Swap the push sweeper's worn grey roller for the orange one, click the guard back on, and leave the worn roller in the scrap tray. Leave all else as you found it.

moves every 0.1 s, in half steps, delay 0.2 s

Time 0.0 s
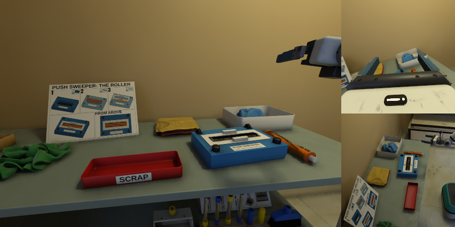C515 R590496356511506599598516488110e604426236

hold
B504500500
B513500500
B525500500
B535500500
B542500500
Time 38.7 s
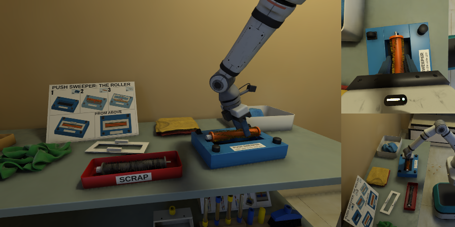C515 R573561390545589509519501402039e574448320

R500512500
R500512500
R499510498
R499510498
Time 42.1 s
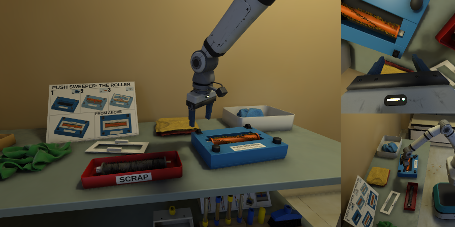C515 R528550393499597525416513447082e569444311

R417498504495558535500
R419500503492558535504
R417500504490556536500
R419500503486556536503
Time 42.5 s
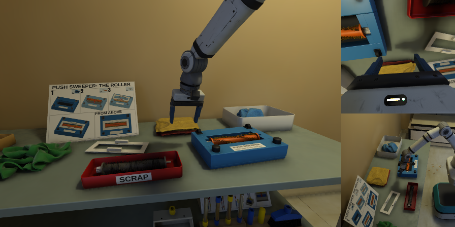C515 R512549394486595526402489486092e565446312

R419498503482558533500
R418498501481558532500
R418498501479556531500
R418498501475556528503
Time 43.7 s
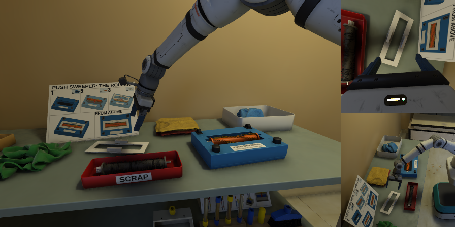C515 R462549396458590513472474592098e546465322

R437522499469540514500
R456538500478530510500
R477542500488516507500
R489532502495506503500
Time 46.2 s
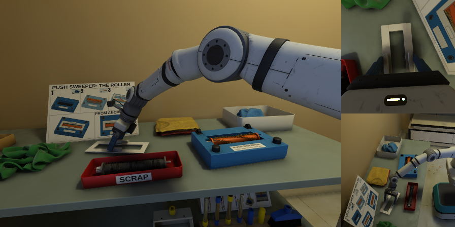C515 R441574396450587505510500599083e532494330

R500500500500500500490
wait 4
R500482500
R500462500
R500436500
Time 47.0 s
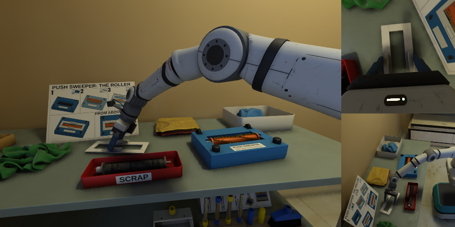C515 R441574396450587505510500599083e532494330

R503420498
R515406498
R533404497500498500500
R562422496500494500500
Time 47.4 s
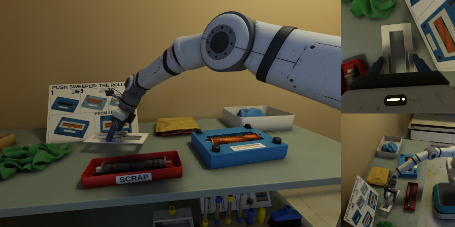C515 R441561396450587505510500599083e533489329

R587448494500492500500
R603474494500492500500
R608490491498492501500
R611500492497492499500
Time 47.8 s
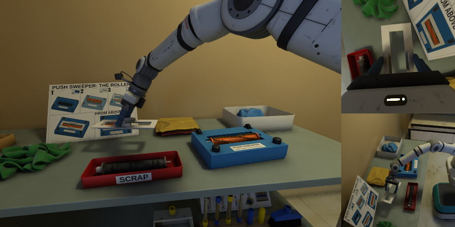C515 R455547395450586504506499600083e541474326

R612500491499492498500
R612498491499492498500
R611498492499492498500
R612500493500492500500
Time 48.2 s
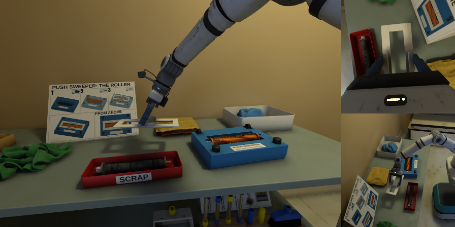C515 R477546393449586501501500600083e554460323

R611500492500492500500
R611500492499492498500
R611500492499492498500
R611500492499492498500
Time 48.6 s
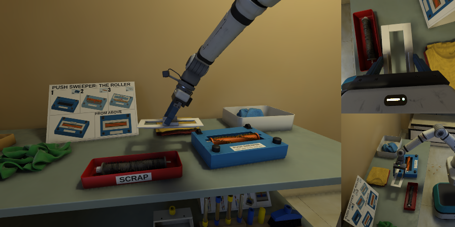C515 R499546392449586498495500600083e566452321

R611498492500492500500
R611500492500492500500
R611500492499492498500
R611500492499492498500
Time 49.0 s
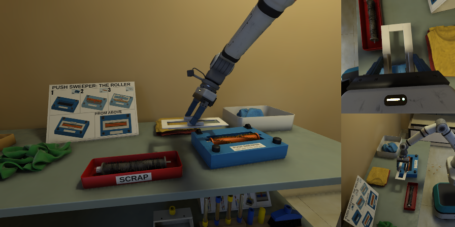C515 R522546390449586495490500599083e576447319

R609498493499492498500
R609500493500492500500
R603504494500492500500
R580520495500494500500
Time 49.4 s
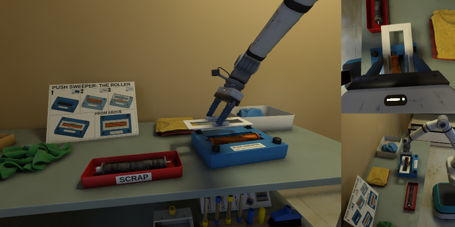C515 R544546388450586492484500599083e586444317

R555536496499496498500
R529540497
R513530499
R502516499
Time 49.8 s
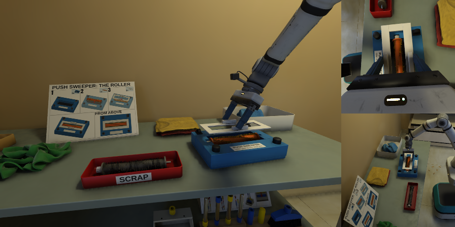C515 R559551387450586490481500598083e593444319

R500506500
hold
hold
hold
hold
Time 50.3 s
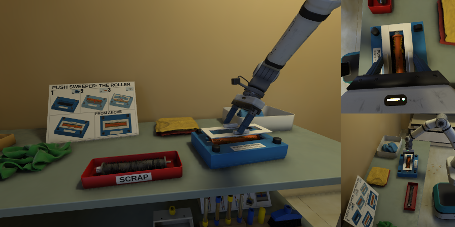C515 R560554387451586490481500598083e594445321

hold
R500500500
R498506501
R498510501
R500510500
R502510499
R500510500
R500512500
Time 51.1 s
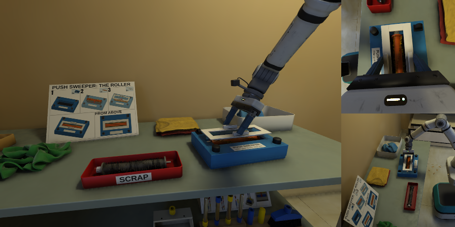C515 R560556387451586490481500598083e594446322

R500510500
R500510500
R500510500
R499510498
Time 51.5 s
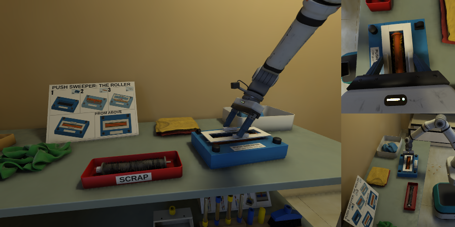C515 R560558387451586490481500598083e594447323

R500510500
R500508500
hold
hold
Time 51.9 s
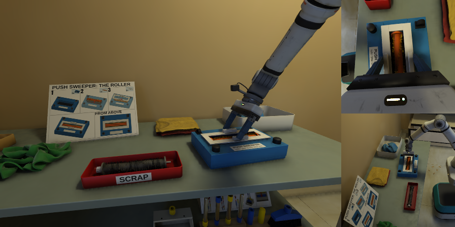C515 R560561387451586490481500598083e593448324

hold
R500506500
R500512500
R500520500
R500526500
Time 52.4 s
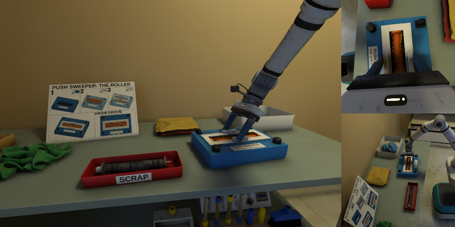C515 R560561387451587490481500598083e593448324

R500528500
R500526500
hold
hold
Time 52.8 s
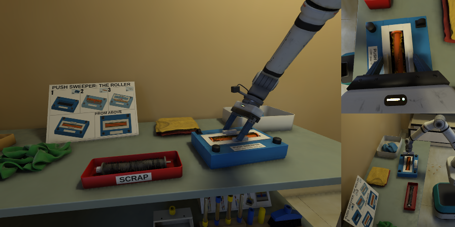C515 R560562387450586490480500598083e594449325

R500512500
R500502500
R500498500
R500494500
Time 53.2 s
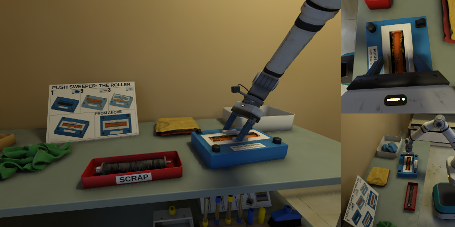C515 R560562387449586490480500598083e594449325

hold
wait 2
R500496500
R500500500500498500522
hold
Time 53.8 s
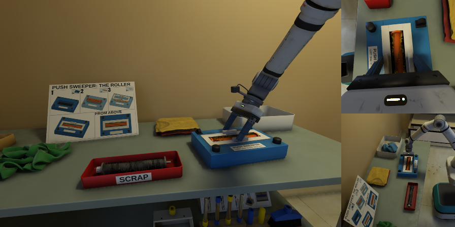C515 R560562387450586490480500598083e594448324

hold
hold
hold
hold
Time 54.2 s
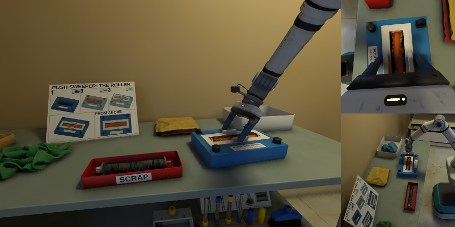C515 R560562387450586490480500598102e594448325

R500498500
R500482500
R502464499
R507442500
R518428503500500500503
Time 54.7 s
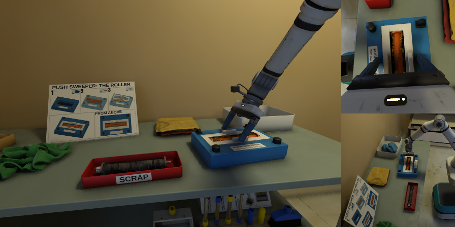C515 R560561387450586490480500598105e594448324

R537422509
R553424511500500500504
R555432512
R547446510
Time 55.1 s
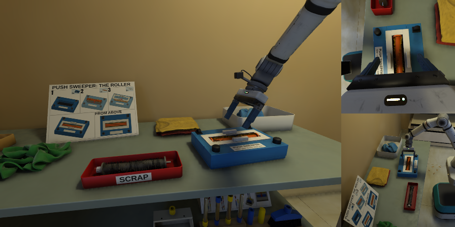C515 R562549387450586490480500598105e596443318

R534462506
R522476506
R511488503
hold
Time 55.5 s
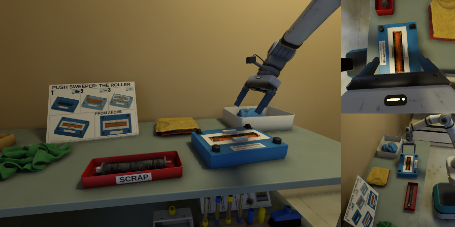C515 R573536390450586490480499598109e599441314

hold
hold
hold
hold
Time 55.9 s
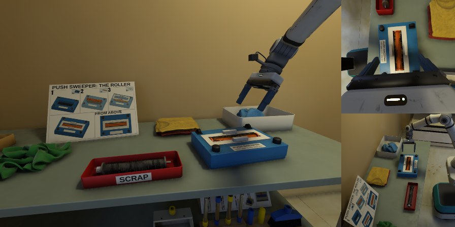C515 R575534390450586490480500598109e600441314

hold
hold
hold
hold
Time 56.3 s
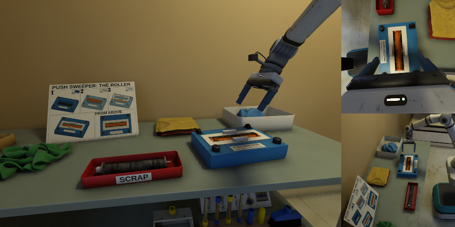C515 R575534390450586490480500598109e600441314

hold
hold
hold
hold
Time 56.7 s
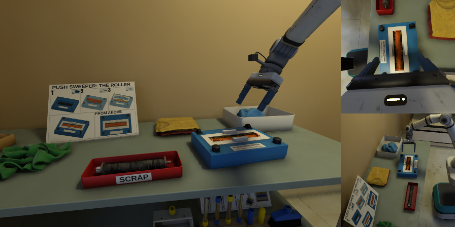C515 R575534390450586490480500598109e600441314

done
